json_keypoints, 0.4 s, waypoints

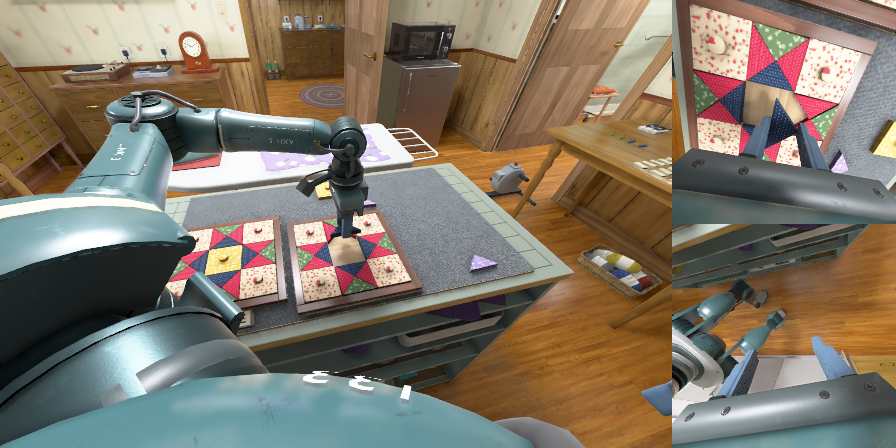R 374 -184 175, -19 13 -97, 81 -55 -23, 75. L 433 297 77, 0 0 -100, 62 78 0, 36. Base. Head 38 43. Camera 94 52 473, 57 46 -68, 62 -78 0
{"right": {"points": [396.4, -199.6, 291.9, 335.7, -157.7, 185.9, 412.3, -209.8, 164.2]}, "left": {"points": [432.5, 296.6, 197.1, 450.1, 318.9, 77.1, 415.0, 274.9, 77.0]}, "base": [0.0, 0.0, 0.000], "head": [0.671, 0.750]}

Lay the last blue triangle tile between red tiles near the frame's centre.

{"left": {"points": [433.3, 298.8, 170.3, 448.9, 319.0, 50.1, 416.1, 277.8, 50.5]}}
